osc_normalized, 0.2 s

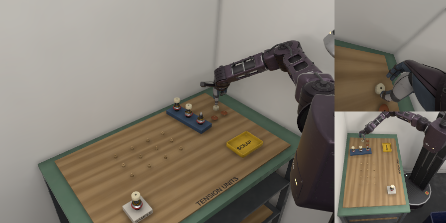R 357 -622 62, 0 0 -100, 11 -99 0, 34, tips 12 16 105, 20 62 106, 5 63 106, -8 34 55, -18 33 50. Base. Camera 292 563 837, 20 -79 -58, -97 -23 -2

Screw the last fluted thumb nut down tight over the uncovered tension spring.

[-0.011, -0.002, -0.039, -0.002, -0.005, -0.044, 0.15, 0.000, 0.000, 0.000, 0.000, 0.000, 0.000, 0.000, 0.000, 0.000, 0.000, 0.000, 0.000, 0.000, 0.000, 0.000, 0.000, 0.000, 0.000]
